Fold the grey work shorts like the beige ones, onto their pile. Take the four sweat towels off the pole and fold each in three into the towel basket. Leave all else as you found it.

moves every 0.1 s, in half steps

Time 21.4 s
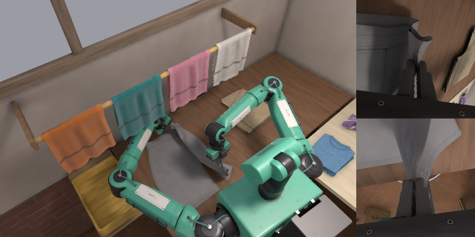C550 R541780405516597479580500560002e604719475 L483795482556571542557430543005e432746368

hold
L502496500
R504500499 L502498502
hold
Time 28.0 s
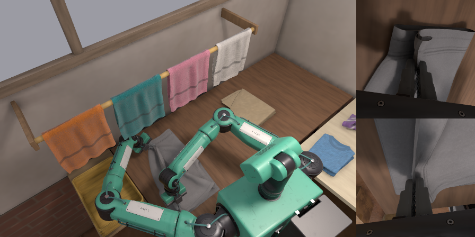C550 R488809365513597478580503560002e545735441 L451810458548581535564441549005e422749347

R499512494495500503500 L497506497492498510500
R501512496495500505500 L499506496491498512500
R501508496 L498504498494500511500
R501504496497500503500 L498500500496500507500
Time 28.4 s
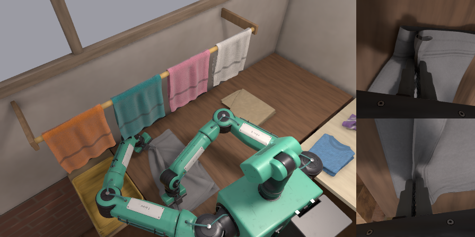C550 R487812364511596476580506560002e545737442 L450811457541586531568448552005e423747349

L500500498497500505500
R502500498
L502498500
hold
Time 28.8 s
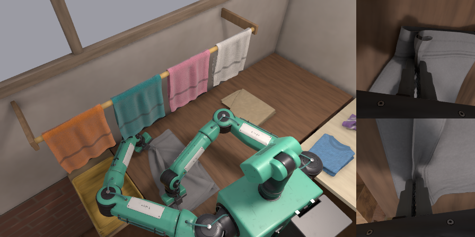C550 R487812364510596475580507560002e546738442 L450812457540587530569451553005e423746350

R502498498500500500519 L502496500500500500517
L502496500
R502498498498500502500 L500496498500500502500
R502498500 L500496498
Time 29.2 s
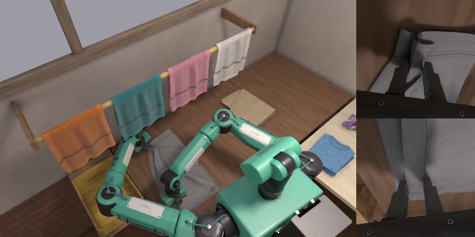C550 R487812364510596474580508560021e546738442 L449811457539587529569451553022e423746350

R502498500498500502504 L500496498500500502504
R497498497497500503500 L497494495497500505500
R491498492496500507504 L491494492494500511504
R488498489494502509500 L488494489491500512500
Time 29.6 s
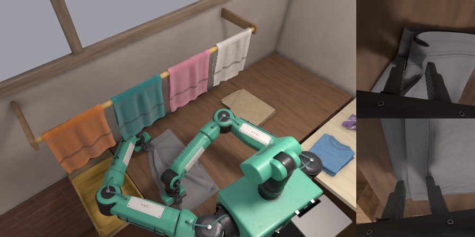C550 R486812363507596472579511560029e546739443 L448811456536589527571455554030e423744350

R486498487494502511500 L484498486489500512500
R484498486492500510500 L483498484489500514500
R483498484492500510500 L483498484491500514500
R483498486492500510500 L485498485491500514500
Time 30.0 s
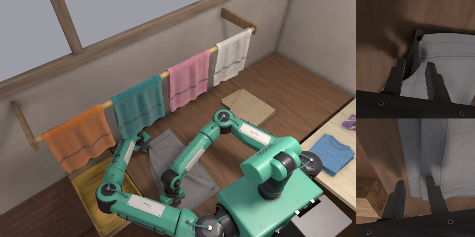C550 R482812360500594467579520558029e546741443 L444811453527594520575466557030e424741351

R483498484493500513500 L483498486491500514500
R483498486493500513500 L483496486491500514500
R484496486492500510507 L483496484489500514506
R484490486492500509500 L482490480489500514500e505480507
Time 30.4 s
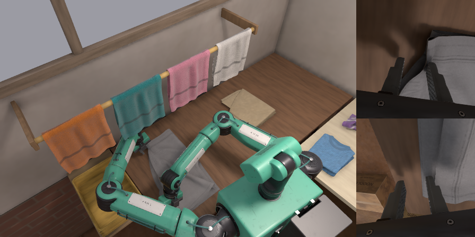C550 R478812357492592462576530557031e546744443 L440811450517598513578478559036e424738352

R486482487494500509500 L482486480491498512500e503476503
R486478487496500509500 L482482478491500512500
R488478489494500507500 L484482478491500512500
R493486492 L491488486494500509500
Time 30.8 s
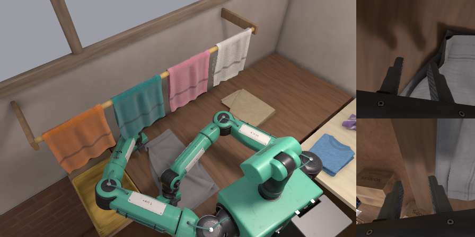C550 R475808355487590458574537556036e546744443 L436808446508599507579489560036e425733352

hold
hold
hold
hold
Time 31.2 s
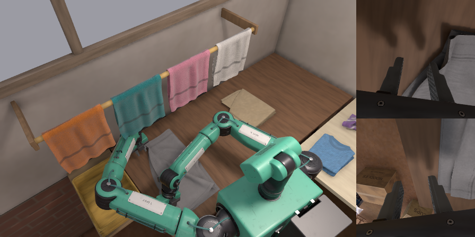C550 R474808355487589457574537555036e546744443 L435807445507600506579491560036e425732352

hold
R504498501
hold
hold
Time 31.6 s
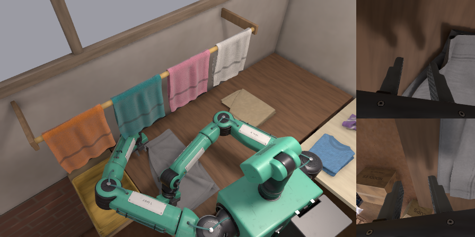C550 R474808355487589457574537555036e546744443 L435807445507600506579491560036e425732352

hold
hold
hold
hold
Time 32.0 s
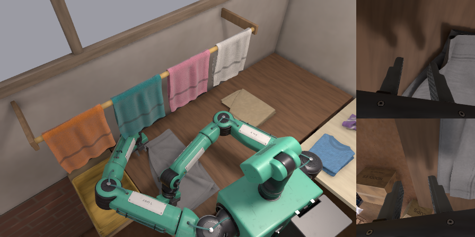C550 R474808355487589457574537555036e546744443 L436807445507600506579491560036e425732352

hold
hold
hold
hold
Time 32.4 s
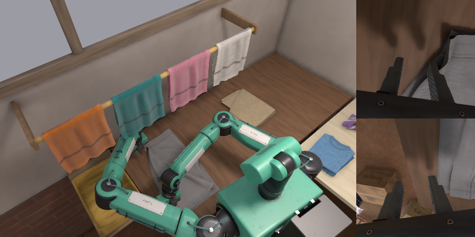C550 R474808355487589457574537555036e546744443 L436807445507600506579491560036e425732352

hold
hold
R512490509504506499500 L516494483498506502500
R524480520509512496503 L530492465498512502504
R538470531514516493500 L544486448499520504500
